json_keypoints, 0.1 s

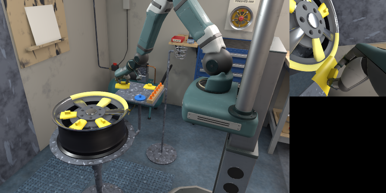R 572 -145 181, 18 -50 -85, 93 36 -1, 14, tips 15 25 125, 15 64 125, 7 44 63. Base. Camera 1 873 698, 34 -82 -46, -92 -40 2
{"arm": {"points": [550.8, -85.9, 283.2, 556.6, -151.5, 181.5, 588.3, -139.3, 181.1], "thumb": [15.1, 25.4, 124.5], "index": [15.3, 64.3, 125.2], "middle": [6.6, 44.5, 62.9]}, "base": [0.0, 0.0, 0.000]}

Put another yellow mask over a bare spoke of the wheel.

{"arm": {"points": [548.7, -34.9, 246.1, 566.9, -96.6, 144.4, 585.1, -87.6, 144.1], "thumb": [16.1, 38.9, 121.4], "index": [16.7, 51.9, 122.3], "middle": [6.6, 44.6, 63.0]}}
